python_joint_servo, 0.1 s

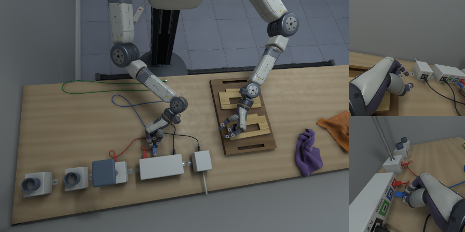R joints 44 6 -54 63 -20 -93 156, 703 -154 33, 75 -7 -65, -12 -99 -2, 0, tips 14 38 125, 16 54 126, 6 44 67, -10 42 60, -21 41 54. L joints 57 47 -82 82 -19 -6 150, 687 165 86, 31 -77 -56, -95 -24 -18, 12, tips 14 -28 124, 15 -66 125, 6 -44 74, -10 -40 66, -22 -39 60. Torso joints 707. Base. Camera 826 -188 907, -28 16 -95, 13 98 13
right.servo_j([0.770, 0.096, -0.947, 1.098, -0.356, -1.616, 2.722])
right.gripper.move(0.000)
right.move_thumb(0.014, 0.038, 0.125)
right.move_index(0.016, 0.054, 0.126)
right.move_middle(0.006, 0.044, 0.067)
right.move_ring(-0.010, 0.042, 0.060)
right.move_little(-0.021, 0.041, 0.054)
left.servo_j([0.992, 0.828, -1.434, 1.432, -0.328, -0.110, 2.618])
left.gripper.move(0.012)
left.move_thumb(0.014, -0.028, 0.124)
left.move_index(0.015, -0.066, 0.125)
left.move_middle(0.006, -0.044, 0.074)
left.move_ring(-0.010, -0.040, 0.066)
left.move_little(-0.022, -0.039, 0.060)
torso.move(0.707)
base.move(0.000, 0.000, 0.000)

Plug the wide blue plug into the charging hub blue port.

right.servo_j([0.772, 0.091, -0.939, 1.084, -0.349, -1.601, 2.727])
right.move_thumb(0.015, 0.043, 0.123)
right.move_index(0.017, 0.048, 0.124)
right.move_middle(0.006, 0.044, 0.068)
right.move_ring(-0.010, 0.042, 0.059)
right.move_little(-0.021, 0.041, 0.053)
left.move_middle(0.006, -0.044, 0.073)
left.move_ring(-0.010, -0.041, 0.065)
left.move_little(-0.021, -0.039, 0.059)
